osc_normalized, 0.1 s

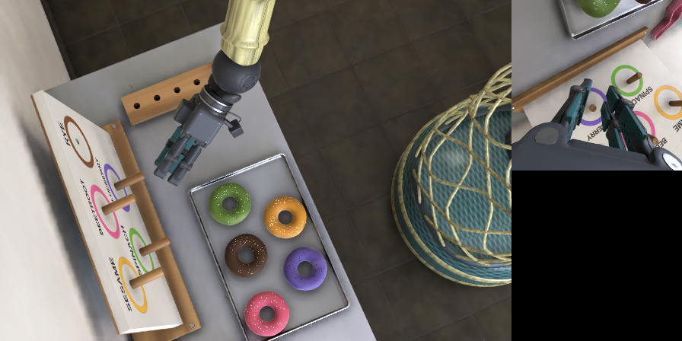R 886 -141 127, 72 43 -54, 14 67 73, 28. Camera 843 234 1428, -8 -24 -97, -95 32 0

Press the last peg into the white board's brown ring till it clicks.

[-0.050, -0.019, 0.018, 0.064, 0.057, -0.077, 0.51]
